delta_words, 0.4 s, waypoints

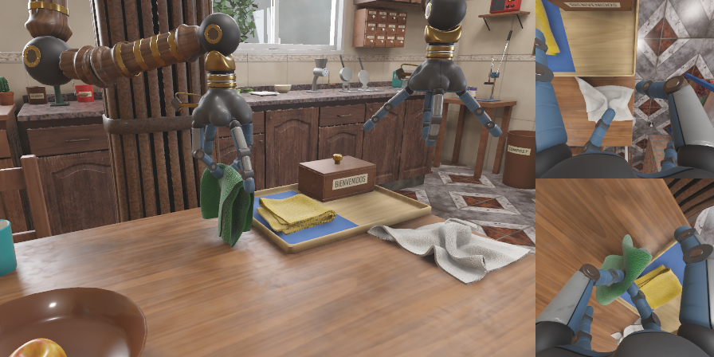R -94 234 788, 0 100 0, 87 0 50, 7, tips 0 -15 176, 115 0 177, 0 11 174, -116 0 177. L 396 177 900, -1 100 0, 27 0 96, 61, tips 0 41 179, 146 0 158, 0 -40 179, -146 0 157. Base. Camera 389, 0 30 95, 100 0 0

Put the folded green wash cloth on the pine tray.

R right 127 down 33 away 70 cw 1 close 7t500505497i501500500m500491495r500500500 L right 0 open 1t500500500i500500500m500500500r500500500
